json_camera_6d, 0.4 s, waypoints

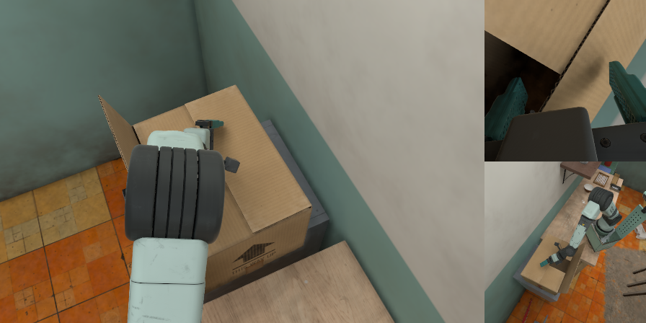R -61 -34 982, 31 -14 94, 4 -99 -16, 94. Camera 1910, -3 -52 -85
{"arm": {"position": [-0.061, -0.034, 0.982], "rotation": [-0.951, -0.085, 0.298, 0.040, -0.987, -0.156], "gripper": 0.094}}

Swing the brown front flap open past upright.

{"arm": {"position": [-0.058, -0.064, 0.937], "rotation": [-0.950, -0.073, 0.303, 0.025, -0.987, -0.159], "gripper": 0.094}}
